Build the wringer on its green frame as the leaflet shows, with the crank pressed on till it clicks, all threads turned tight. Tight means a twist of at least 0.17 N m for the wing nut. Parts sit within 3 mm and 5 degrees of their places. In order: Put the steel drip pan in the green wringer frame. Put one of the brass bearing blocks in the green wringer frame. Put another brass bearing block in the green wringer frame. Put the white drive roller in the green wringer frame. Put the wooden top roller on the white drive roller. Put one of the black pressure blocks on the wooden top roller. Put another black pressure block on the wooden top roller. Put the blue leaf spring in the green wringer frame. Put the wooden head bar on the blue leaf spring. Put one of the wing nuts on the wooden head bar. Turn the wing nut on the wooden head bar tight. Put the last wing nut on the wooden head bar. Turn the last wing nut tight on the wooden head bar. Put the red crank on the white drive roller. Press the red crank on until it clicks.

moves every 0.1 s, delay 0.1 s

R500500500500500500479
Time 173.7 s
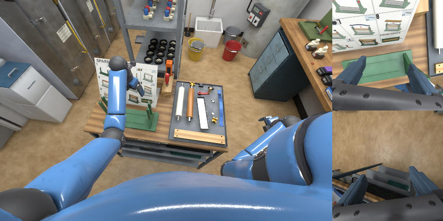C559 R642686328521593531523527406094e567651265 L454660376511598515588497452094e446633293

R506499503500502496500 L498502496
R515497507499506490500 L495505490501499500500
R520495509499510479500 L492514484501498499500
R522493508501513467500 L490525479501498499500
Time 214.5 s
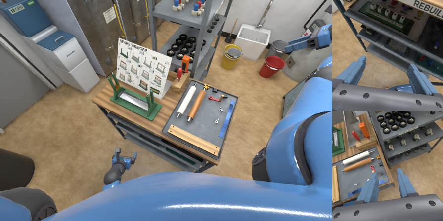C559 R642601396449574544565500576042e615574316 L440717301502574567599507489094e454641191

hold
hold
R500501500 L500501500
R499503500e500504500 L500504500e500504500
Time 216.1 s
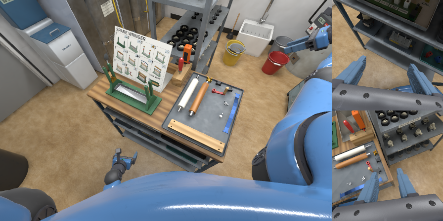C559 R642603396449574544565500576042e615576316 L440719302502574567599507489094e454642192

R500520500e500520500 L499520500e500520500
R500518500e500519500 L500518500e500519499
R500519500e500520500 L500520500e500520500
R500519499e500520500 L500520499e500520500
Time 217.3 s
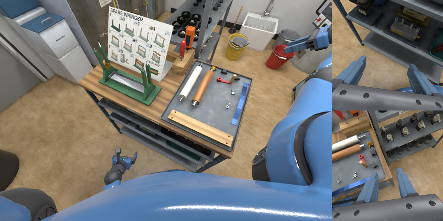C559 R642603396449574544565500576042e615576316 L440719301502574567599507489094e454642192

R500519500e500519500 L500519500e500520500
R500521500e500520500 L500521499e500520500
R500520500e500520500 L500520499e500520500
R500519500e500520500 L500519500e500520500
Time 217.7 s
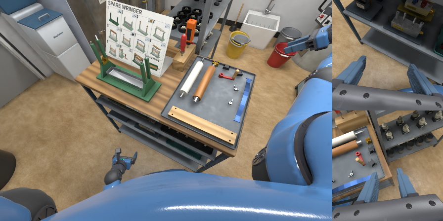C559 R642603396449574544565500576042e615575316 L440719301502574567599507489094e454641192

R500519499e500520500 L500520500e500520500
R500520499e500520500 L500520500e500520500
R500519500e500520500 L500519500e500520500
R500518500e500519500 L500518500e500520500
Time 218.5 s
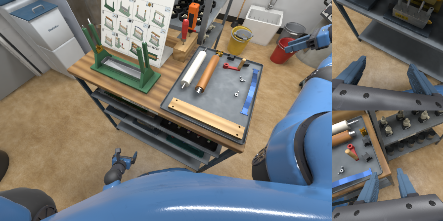C559 R642601396449574544565500576042e615574316 L440717301502574567599507489094e454641191

hold
hold
hold
R491501503
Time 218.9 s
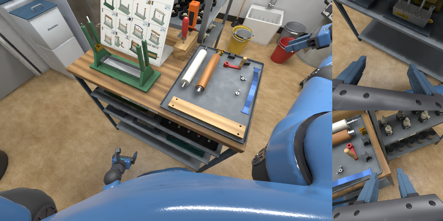C559 R642601396449574544565500576042e615574316 L440717302502574567599507489094e454641191

R481500508
R470500512500497500500
R462500515500495500500 L499501500
R457501516500493500500
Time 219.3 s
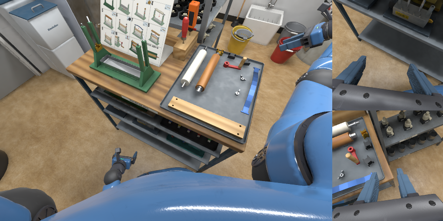C559 R632601400448574542563500577042e610582319 L440717302502574567599507489094e454641191

R455500517500491500500
R455500518500490500500
R455500517500490501500
R455500517500491501500
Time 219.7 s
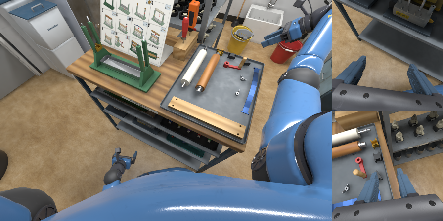C559 R612602408443575535552500585042e601583326 L440718302502574567599507489094e454641191

R454500517500491500500
R454501517500490500500
R456503517500491500500
R462512514500493500500
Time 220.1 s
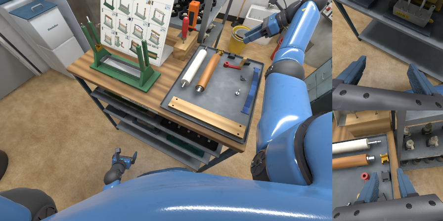C559 R592602415438574526539500592042e591580333 L440718302502574567599507489094e454641191

R470521511500495500500
R481523508500497500500
R490520504
R496511501
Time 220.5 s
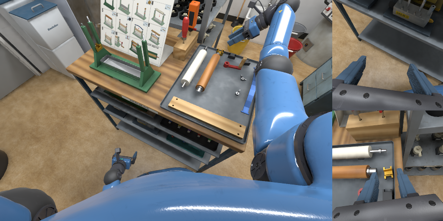C559 R580611420437575521533501595042e586581335 L440718301502574567599507489094e454641191

hold
hold
R500500500
R499501500
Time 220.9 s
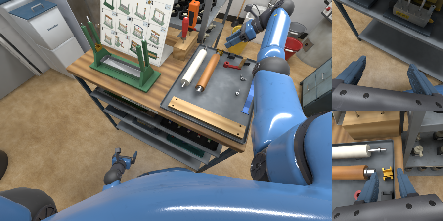C559 R579613420437574522533500594042e586582335 L440718302502574567599507489094e454641191

R498507501501499500500
R496514502
R495519502
R495519502
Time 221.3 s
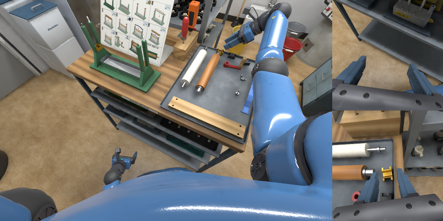C559 R578616420437574522532500595042e585583335 L440718302502574567599507489094e454641191

R496516501
R497511500
R499505500
hold
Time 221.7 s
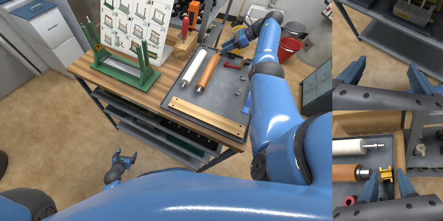C559 R576623421437574522532500595042e584586334 L440718301502574567599507489094e454641191

hold
R500500500500500500460
R500500500500500500460
R500499500500500500460
R500499500500500500463
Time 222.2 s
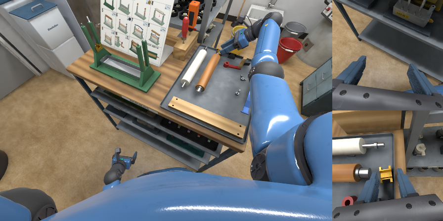C559 R576623421437574521532500595031e584586334 L440718302502574567599507489094e454641191

hold
hold
R500498500
R500491500
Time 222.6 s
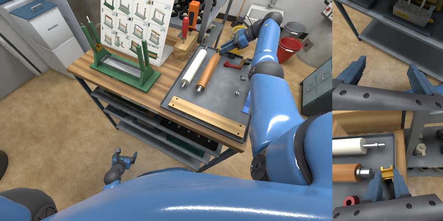C559 R576623421437574521532500595027e584586335 L440718302502574567599507489094e454641191

R500481500
R500471500
R500465500
R500467500
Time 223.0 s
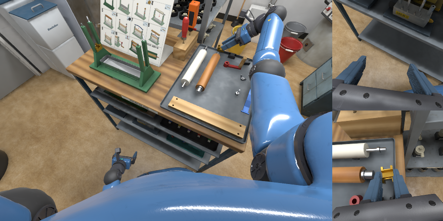C559 R576614421437574522532500595027e584582335 L440718301502574567599507489094e454641191

R500473500
R500484500
hold
hold
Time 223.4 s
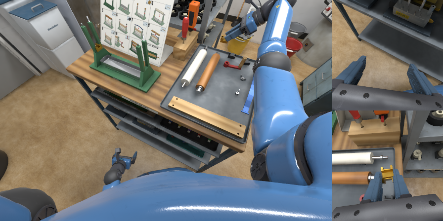C559 R577604421437574522532499595027e584578336 L440718302502574567599507489094e454641191

hold
hold
R500497499 L500498499
R500493499e500493500 L500494499e500494499
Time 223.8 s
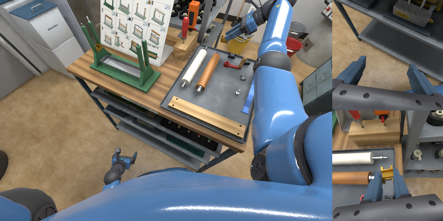C559 R576605421437574522532500595027e584578336 L440718301502574567599507489094e454641191

R500489500e500487500 L500489500e499489500
R500486500e500484500 L500486500e499486501
R500483499e500482500 L500483500e500483500
R500479499e500479500 L500479500e500480500
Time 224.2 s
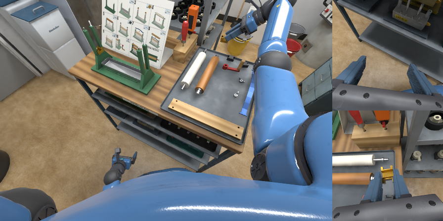C559 R576604421437574521532500595027e584578336 L440717301502574567599507489094e454641191

R500475499e500476500 L500476500e500478499
R500472500e500474501 L500473500e500478498
R500474500e500476501 L500475500e500479498
R500478499e500479500 L500479500e500480500
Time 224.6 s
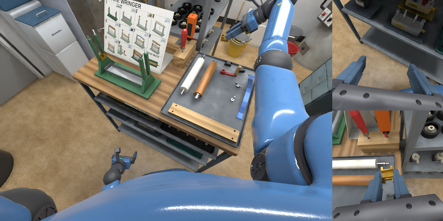C559 R577603421437574521532500595027e584577336 L440716301502574567599507489094e454640190

R500480500e500479500 L500480500e500479500
R500479500e500478500 L500480500e500479500
R500478499e500479500 L500479500e500479500
R500478499e500478500 L500478500e500479500
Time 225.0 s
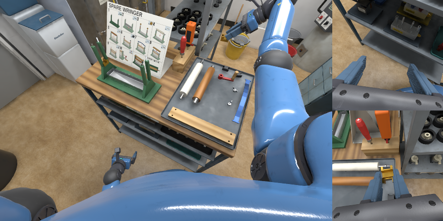C559 R577603421437574521532500595027e584577336 L440716301502574567599507489094e454640190

R500478500e500478500 L500478500e500479500
R500477500e500477500 L500478499e500479499
R499479499e500479500 L500479499e500479500
R499479499e500479500 L500479500e500479500
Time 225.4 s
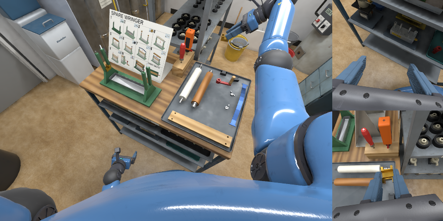C559 R577603421437574521532500595027e584577336 L440716301502574567599507489094e454640190

R500478500e500477500 L500478500e500479500
R500478500e501477500 L500479500e500480500
R500478499e500479500 L500480500e500480500
R500479499e500480500 L500480500e500480501
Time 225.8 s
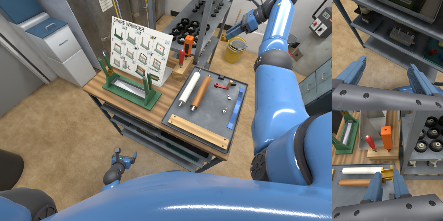C559 R576603421437574521532500595027e584577336 L440716301502574567599507489094e454640190

R500479499e500479500 L500480500e500479500
R500478500e500477500 L499478500e501479500
R500478500e500477500 L500478500e501479500
R500479499e500478500 L500479499e500479500
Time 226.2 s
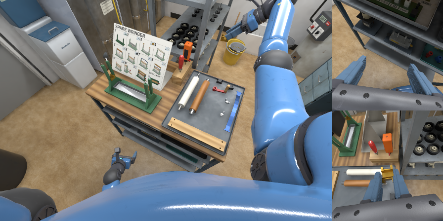C559 R577603421437574522532500595027e584578336 L440716302502574567599507489094e454641190

R500478499e500479500 L500479499e500479500
R500478499e500478500 L500479500e500480500
R500478500e500478500 L500479500e500480500
R500479500e500478500 L500479500e500480500
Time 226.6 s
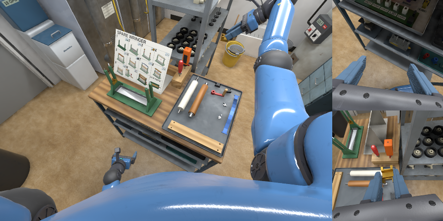C559 R577603421437574521532500595027e584577336 L440716301502574567599507489094e454640190

R500479499e500479500 L500480500e500480500
R500480499e500480500 L500480500e500480500
R500482499e500481500 L500482500e500480501
R500486500e500483500 L500486499e500482502
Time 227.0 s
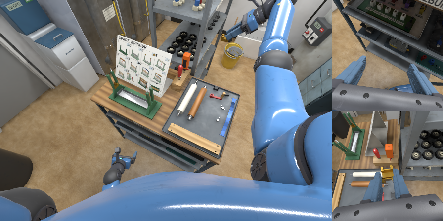C559 R577603421437574521532500595027e585578336 L440716301502574567599507489094e454641190

R500490500e500488500 L500491500e500488501
R499494499 L500494500e500494500
hold
R500499500
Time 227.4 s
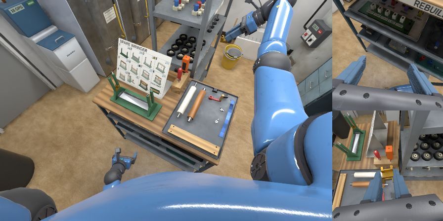C559 R576605421437574522532500595027e584579336 L440718301502574567599507489094e454641191

hold
hold
hold
R489502499
R478506498501499500500
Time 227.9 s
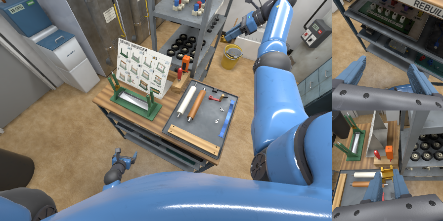C559 R577605421437574522532500595027e584578336 L440718301502574567599507489094e454641191

R472509500508498500500 L499500500
R470509501516498499500
R466510500521499500500
R462509500527501505500
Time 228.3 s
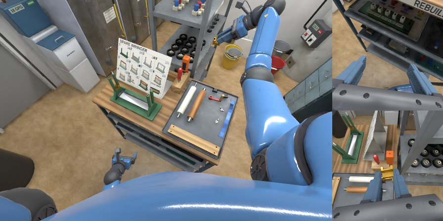C559 R564609421437571532530484594027e576602331 L440718301502574567599507489094e454641191

R459507501532503511500
R456505500534506518500
R455504499533510524500
R456504497529514528500
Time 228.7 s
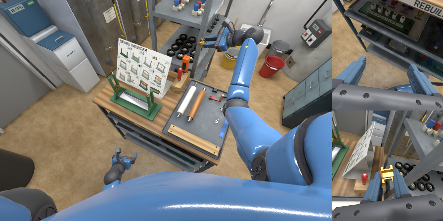C559 R545613421430534563544450575027e565630311 L440718301502574567599507489094e454641191

R457504496523517530500
R459506495515519530500
R461508493509520529500
R462511492504521525500
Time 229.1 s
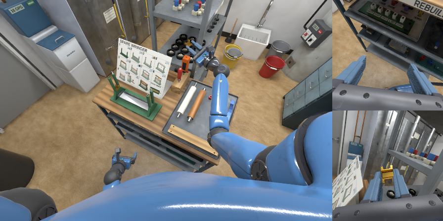C559 R528615420443488582577456547027e554643295 L440718301502574567599507489094e454641191

R463513491499522521500
R464513488496522518500
R464514485493522516500
R466515481488522516500
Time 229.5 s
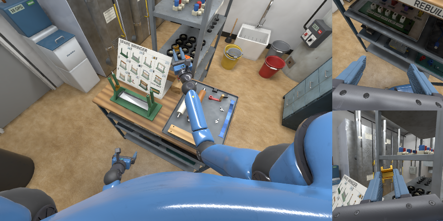C559 R509621414485475595599489513027e540648282 L440718301502574567599507489094e454641191

R467514477484522518500
R470513472480521518500
R472512467475519517500
R473511463470517516500
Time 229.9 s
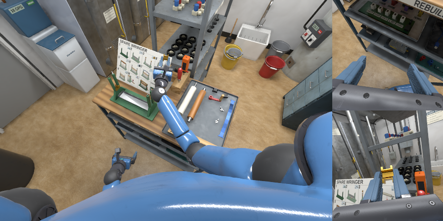C559 R497627405516497599598511484027e531646282 L440718301502574567599507489094e454641191

R475510459466516515500
R474509454463512512500
R473508449463507508500
R476508451470502504500
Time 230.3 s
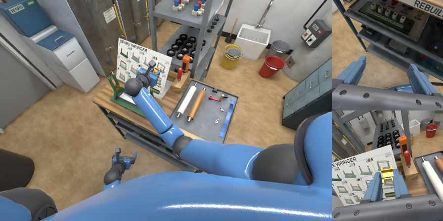C559 R482633383532555577588513454027e513637289 L440718301502574567599507489094e454641191

R480509460481499501500
R488513476490498500500
R497516491495499499500
R502512500
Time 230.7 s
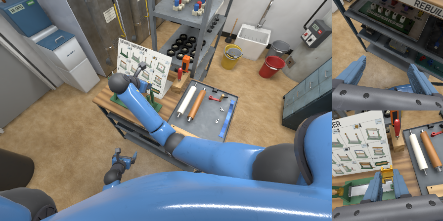C559 R475639368530574560589502454027e510636288 L440718302502574567599507489094e454641191

R502505502
hold
hold
hold
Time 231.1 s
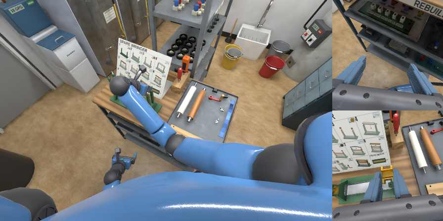C559 R475642368531574559588501453027e510636287 L440718301502574567599507489094e454641191

hold
hold
R500498500
hold
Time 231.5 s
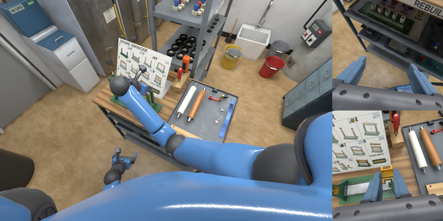C559 R475641368531574559588501453027e510636288 L440718301502574567599507489094e454641191

R500499500500500499500
hold
hold
R500504499
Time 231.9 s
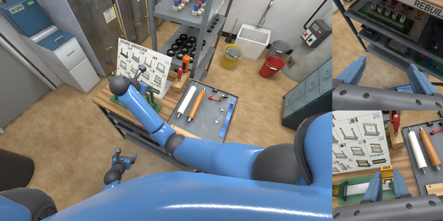C559 R475641368532574559588500453027e510636288 L440718301502574567599507489094e454641191

R501510498500501500500
R501515498
R500516499
R500512500
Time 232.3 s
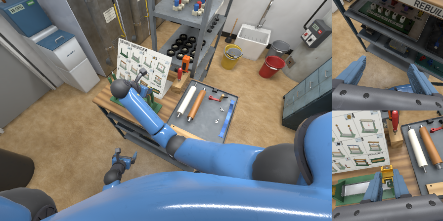C559 R475647367532574559588500452027e512637286 L440718301502574567599507489094e454641191

R500507500
R500505500
R500505500
hold
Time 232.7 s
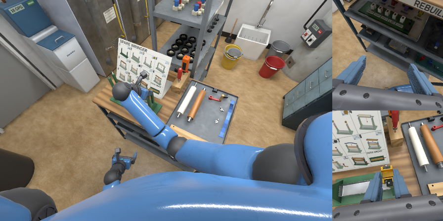C559 R475650367532574559588500452027e512638286 L440718301502574567599507489094e454641191

hold
hold
R500507499
R500516499
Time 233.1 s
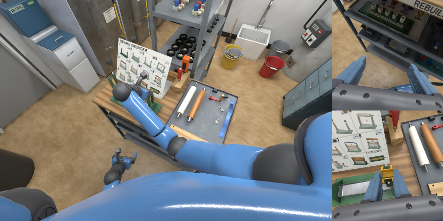C559 R475652367532574559588500452027e513638285 L440718301502574567599507489094e454641191

R500524500
R500530500
R500533500
R500535500
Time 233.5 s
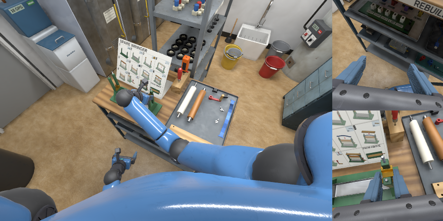C559 R475663368532574559588500452027e515640284 L440718301502574567599507489094e454641191

R500533500
R500528500
R500521499
R500514499
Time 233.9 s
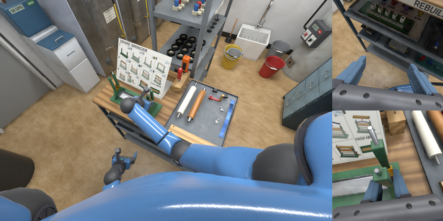C559 R475677367532574559588500452027e517642282 L440718301502574567599507489094e454641191

R499507500
hold
hold
hold
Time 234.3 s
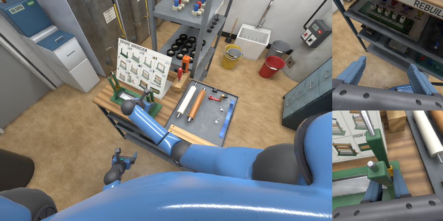C559 R475679368532574559588500452027e517642282 L440718302502574567599507489094e454641191

R500501500499500501532
hold
hold
hold
hold
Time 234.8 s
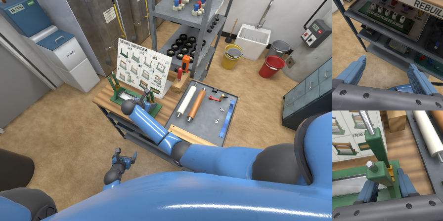C559 R475679367532575559588500452058e517642282 L440718301502574567599507489094e454641191

hold
R500498499
R497492494
R493484487
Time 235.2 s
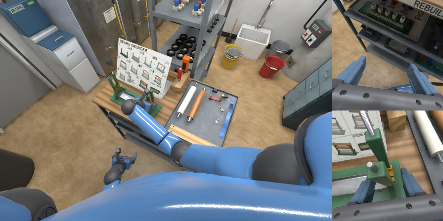C559 R474678366532575559588500452059e517642281 L440718301502574567599507489094e454641191

R489474480
R488468478
R498468496499500499500
R511471518499500498500
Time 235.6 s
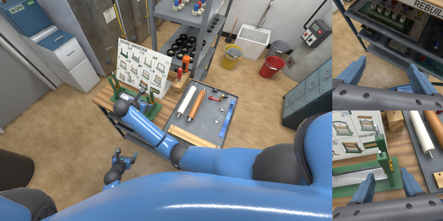C559 R471665361532575559588500453059e515641280 L440718302502574567599507489094e454641191

R521477533498500497500
R525482540496500496500
R527486542495499496500
R528488541496499497500
